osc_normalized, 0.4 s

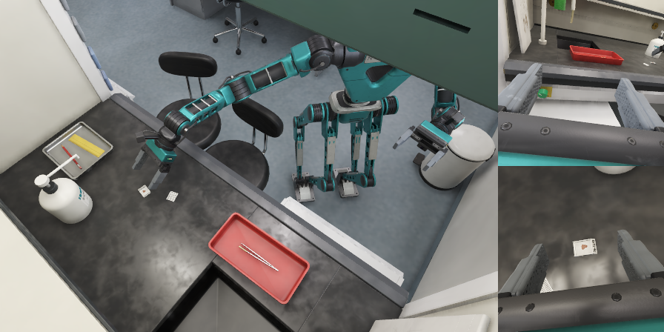R 363 -836 71, 44 -63 -64, -82 -57 0, 88. L 434 -13 142, 57 -82 0, -82 -57 1, 94. Camera 896 -533 926, -53 3 -85, 11 99 -3

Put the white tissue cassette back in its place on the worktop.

[-0.055, 0.069, 0.112, 0.000, 0.000, 0.000, -1.00, 0.000, 0.000, 0.000, 0.000, 0.000, 0.000, -1.00]
